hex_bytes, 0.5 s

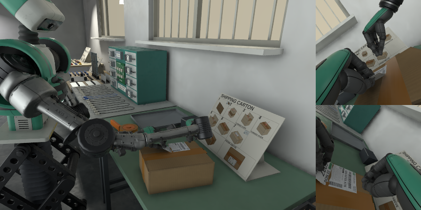R 137 414 801, 2 91 42, 0 -43 91, 0, tips 15 42 124, 21 51 126, 4 50 125, -13 51 122, -27 53 109. L 27 447 807, 74 64 20, -62 77 -18, 0, tips 14 -38 124, 21 -49 125, 4 -51 124, -12 -54 121, -27 -49 110. Base. Camera 574, 0 31 95, 100 -1 0

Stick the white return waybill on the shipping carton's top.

8D5888A60800800800FFE7E376083780D8648237FC82F811800800800800800800800800800800800800FFF800800800800800800800800800800800800800800800800800800
